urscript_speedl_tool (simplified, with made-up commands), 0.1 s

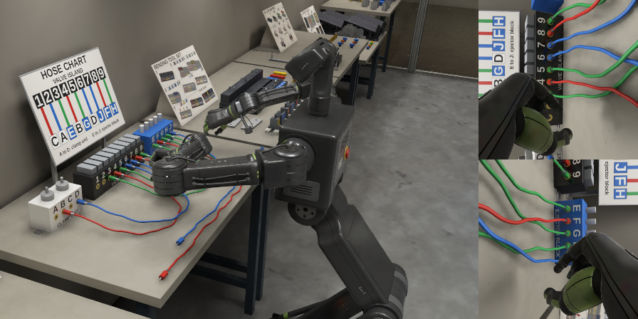R -69 870 2077, -24 77 59, -94 -3 -34, 13, tips 15 27 124, 15 67 125, 6 43 74, -10 40 66, -21 39 60. L -238 868 1647, -59 78 -23, 42 5 -91, 13, tips 15 -27 124, 15 -67 125, 7 -43 74, -10 -40 66, -22 -39 60. Base. Camera 1804, 2 43 90, 100 -5 0

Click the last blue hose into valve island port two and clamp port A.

right: speedl(in_tool([0.012, -0.148, 0.009, 0.41, -0.09, 0.56]), a=5)
right: rq_move(220)
right: set_thumb([0.000, 0.000, 0.000])
right: set_index([0.000, 0.000, 0.000])
right: set_middle([0.000, 0.000, 0.000])
right: set_ring([0.000, 0.000, 0.000])
right: set_little([0.000, 0.000, 0.000])
left: speedl(in_tool([-0.035, 0.199, 0.050, -0.34, -0.05, -0.58]), a=5)
left: rq_move(218)
left: set_thumb([0.000, 0.000, 0.000])
left: set_index([0.000, 0.000, 0.000])
left: set_middle([0.000, 0.000, 0.000])
left: set_ring([0.000, 0.000, 0.000])
left: set_little([0.000, 0.000, 0.000])
set_base([0.000, 0.000, 0.00])
